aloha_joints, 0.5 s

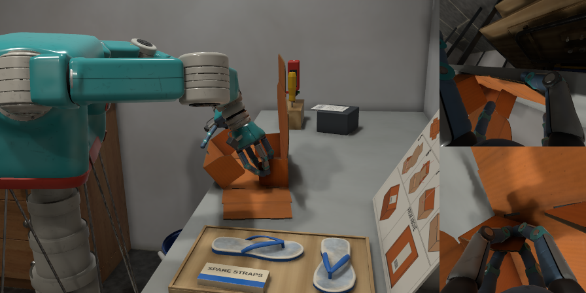R joints 93 23 -89 87 64 -85 -19, 530 -56 41, 41 -23 -88, -20 92 -33, 1, tips 0 -7 122, 7 0 122, 0 7 123, -7 0 122. L joints 57 75 -73 88 140 -46 -99, 500 303 14, 16 -72 -68, 12 69 -71, 58, tips 0 24 123, 98 0 107, 0 -48 123, -81 0 119. Torso joints 310. Base. Camera 310 -1129 447, 10 95 -30, 99 -11 -4
[1.001, 1.305, -1.282, 1.534, 2.451, -0.799, -1.732, 0.46, 0.000, 0.024, 0.123, 0.098, 0.000, 0.107, 0.000, -0.048, 0.123, -0.081, 0.000, 0.119, 1.615, 0.406, -1.553, 1.511, 1.113, -1.485, -0.335, 0.01, 0.000, -0.007, 0.122, 0.007, 0.000, 0.122, 0.000, 0.007, 0.123, -0.007, 0.000, 0.122, 0.310, 0.000, 0.000, 0.000]

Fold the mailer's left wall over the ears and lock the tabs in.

[1.159, 1.408, -1.310, 1.707, 2.417, -0.770, -1.490, 0.44, 0.000, 0.022, 0.123, 0.097, 0.000, 0.107, 0.000, -0.048, 0.123, -0.080, 0.000, 0.119, 1.603, 0.398, -1.555, 1.489, 1.131, -1.475, -0.362, 0.00, 0.000, 0.017, 0.103, -0.024, 0.000, 0.094, 0.000, -0.026, 0.092, 0.025, 0.000, 0.093, 0.308, 0.000, 0.000, 0.000]
